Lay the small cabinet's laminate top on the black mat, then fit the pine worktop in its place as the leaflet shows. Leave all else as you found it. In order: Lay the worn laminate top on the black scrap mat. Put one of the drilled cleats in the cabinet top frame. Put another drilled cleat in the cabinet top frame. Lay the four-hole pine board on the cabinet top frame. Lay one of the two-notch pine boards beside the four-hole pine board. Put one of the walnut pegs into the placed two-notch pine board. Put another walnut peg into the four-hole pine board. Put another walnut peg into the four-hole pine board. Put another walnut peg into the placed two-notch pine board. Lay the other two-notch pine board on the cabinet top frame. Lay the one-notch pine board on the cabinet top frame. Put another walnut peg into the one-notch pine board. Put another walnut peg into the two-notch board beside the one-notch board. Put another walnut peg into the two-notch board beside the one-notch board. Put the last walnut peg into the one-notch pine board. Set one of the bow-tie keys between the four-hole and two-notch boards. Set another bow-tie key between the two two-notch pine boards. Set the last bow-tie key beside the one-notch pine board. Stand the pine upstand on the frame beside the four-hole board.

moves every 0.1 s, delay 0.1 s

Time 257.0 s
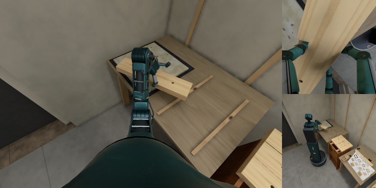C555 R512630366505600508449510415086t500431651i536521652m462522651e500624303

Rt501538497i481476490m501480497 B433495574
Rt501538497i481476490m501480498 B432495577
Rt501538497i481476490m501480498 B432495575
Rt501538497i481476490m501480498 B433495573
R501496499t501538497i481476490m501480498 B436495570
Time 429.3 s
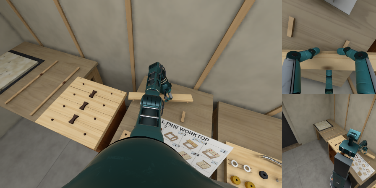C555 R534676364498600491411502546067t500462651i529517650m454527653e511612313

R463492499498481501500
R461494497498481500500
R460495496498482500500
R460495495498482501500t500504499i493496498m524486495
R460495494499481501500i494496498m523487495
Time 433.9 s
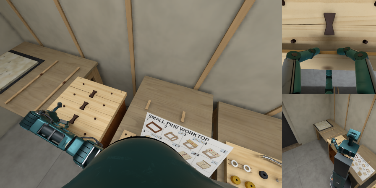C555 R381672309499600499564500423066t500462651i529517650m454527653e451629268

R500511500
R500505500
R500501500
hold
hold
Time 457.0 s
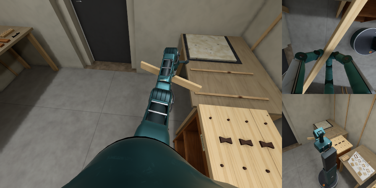C555 R549651397503600505449506414009t500475652i505503652m494503650e520605315

hold
B501500496
B503500488
B505500478
R501499500 B507500469
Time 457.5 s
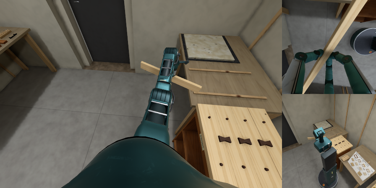C555 R549651397503600505449506414009t500475652i505503652m494503650e519605316

B509500462
R502499499 B511500455
B512499447
B514499440
B516499436
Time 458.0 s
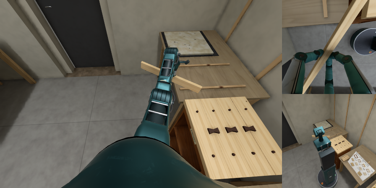C555 R549651396503600505449506414009t500475652i505503652m494503650e518605315

B517499431
B517499427
R501499500 B518499423
B519498420
B520498418
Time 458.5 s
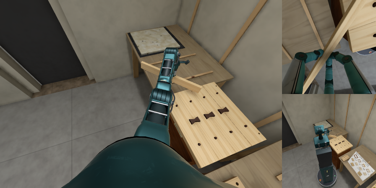C555 R549651396503600505449506414009t500475652i505503652m494503650e518605315

B520498418
B519498420
B519498421
B519498423
B518499426
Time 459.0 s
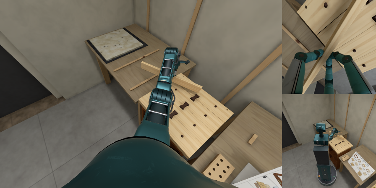C555 R549651396503600505449506414009t500475652i505503652m494503650e518605315

B517499430
B516499434
B514499439
B512499446
R499498499 B511499453
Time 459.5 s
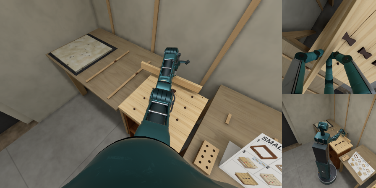C555 R549651396503600505449506414009t500475652i505503652m494503650e518605315

B510499461
B508499469
R498499500 B505499477
B503499485
R498498499
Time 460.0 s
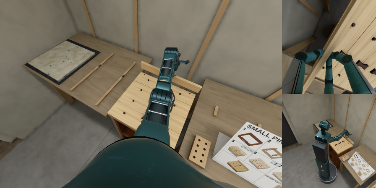C555 R549651396503600505449506414009t500475652i505503652m494503650e520605315

hold
hold
hold
hold
R492501501499499499500 B500500500
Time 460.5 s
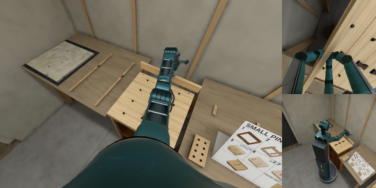C555 R549651396503600505449506414009t500475652i505503652m494503650e520605315

R486503502498498498500
R488508502498498498500
R495511501
R500510500
R501506499
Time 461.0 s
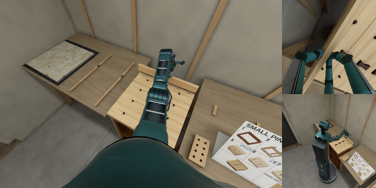C555 R545655397505600503451505413009t500475652i505503652m494503650e518605316

R501502499
hold
hold
hold
hold
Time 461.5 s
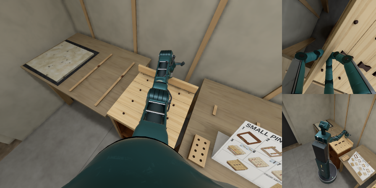C555 R545657397505600503451505413009t500475652i505503652m494503650e517605316

R501501499
R502503498
R502503498
R501501499
R501500499
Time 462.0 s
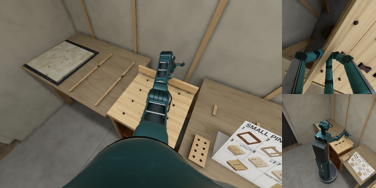C555 R545658397505600503451505413009t500475652i505503652m494503650e517606316

hold
hold
hold
R500502499500500501500
R500505499
R500505499
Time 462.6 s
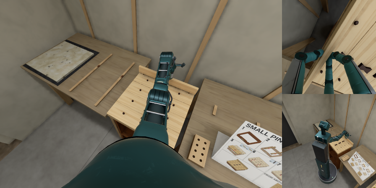C555 R546659396504600503451505413009t500475652i505503652m494503650e518606315

R500504500
R500504500
R500502500
hold
hold
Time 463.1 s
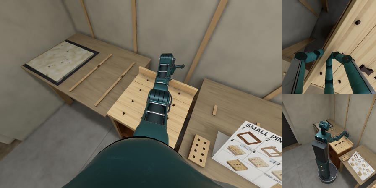C555 R546661396504600503451505413009t500475652i505503652m494503650e518606315

hold
R500502499
R500505499
R500506499
R500503500
hold
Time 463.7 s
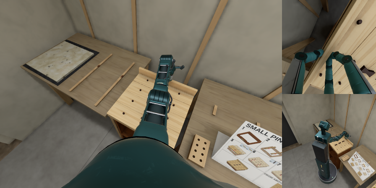C555 R546663396504600503451505413009t500475652i505503652m494503650e518606315

R500499500
hold
hold
hold
Rt500521491i476486482m520488485
R501500500t500507498i491495495m507496496
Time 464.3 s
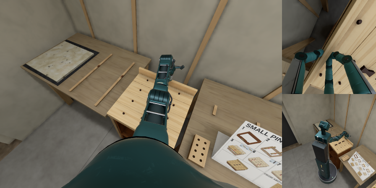C555 R546663396504600503451505413009t500475652i505503652m494503650e518606315

Rt500499500i501500500m499500500
R500500499t500499500
Rt500499499i501501499m499501499
Rt500499499i502501499m498501499
Rt500495499i506504499m494504500
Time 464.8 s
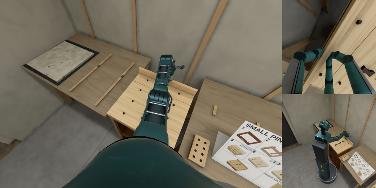C555 R546663396504600503451505413014t500471653i507504652m492505651e518606315

Rt500489500i518510500m483510502
Rt500488500i522513500m481511502
Rt500494500i516509501
Rt500501500i507504501
Rt500504500
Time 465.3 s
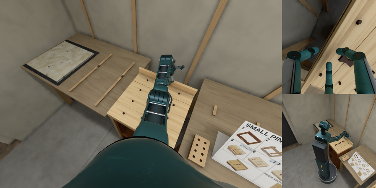C555 R546663396504600503451505413053t500460652i528516652m473516652e518606315

Rt500504500
Rt500504500
Rt500504500
hold
Rt500501500
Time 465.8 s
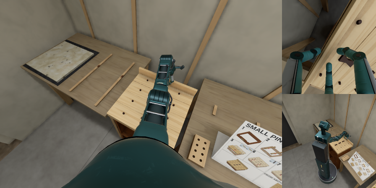C555 R546663396504600503451505413050t500466652i529517653m472516652e518606315

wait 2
R500489500
R500478500
R500478500
R500483500
R500489500
